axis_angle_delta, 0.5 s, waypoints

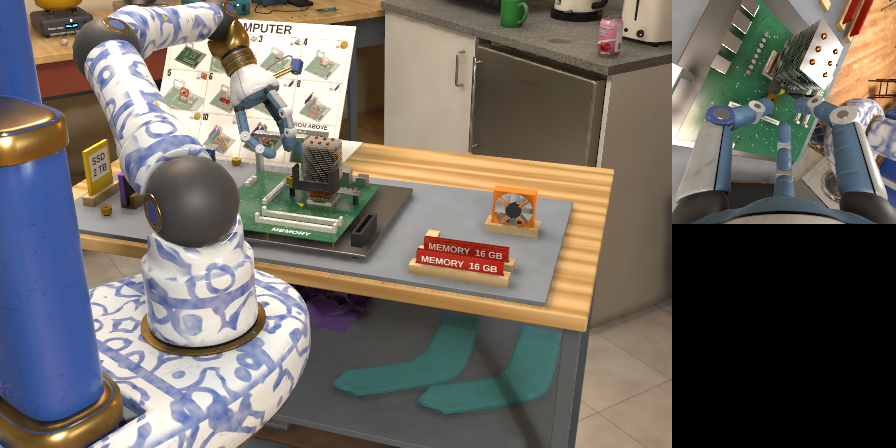R 466 261 127, -1 -61 -79, -89 -35 28, 29, tips 0 -22 146, 20 11 147, -19 11 147. Base. Camera -520 -761 638, 67 61 -43, 67 -74 -2

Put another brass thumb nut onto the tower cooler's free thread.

position: -3.7 3.5 0.7; rotation: 0.17 0.56 0.81 43.8; gripper: 3.3; thumb: 0.0 -0.2 0.0; index: 0.2 0.2 0.0; middle: -0.2 0.1 0.0
base: 0.0 0.0 0.0
